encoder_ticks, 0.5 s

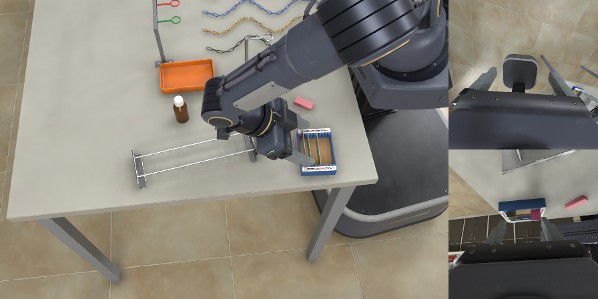R joints 33 41 -59 111 43 80 -12, 183 -406 55, 17 68 -71, -97 24 0, 74. L joints -38 35 -4 82 -15 76 40, 446 -10 267, 0 0 -100, 0 -100 0, 110. Torso joints 455. Camera 575 -643 867, -46 9 -88, 26 96 -4
2421,2513,1376,3310,2542,2955,1917,74,1616,2444,2006,2977,1880,2910,2502,110,455

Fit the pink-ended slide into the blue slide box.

2432,2533,1388,3308,2558,2946,1905,72,1616,2445,2006,2977,1880,2910,2502,110,455
